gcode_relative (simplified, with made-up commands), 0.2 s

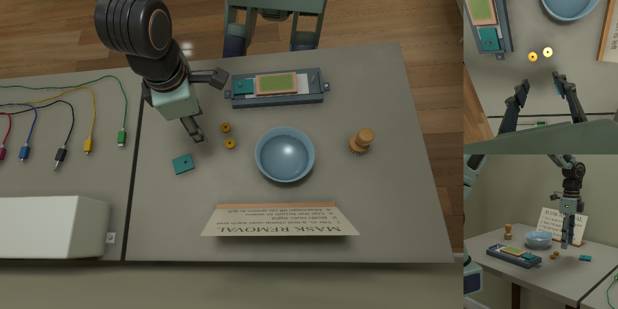R 505 -46 86, -2 0 -100, 88 47 -1, 61. Base. Camera 706 162 594, -27 -21 -94, -27 95 -14

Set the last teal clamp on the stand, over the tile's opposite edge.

G91 G1 X41.1 Y-17.7 Z-2.5 A-0.1 B-0.3 C3.6 S63.1
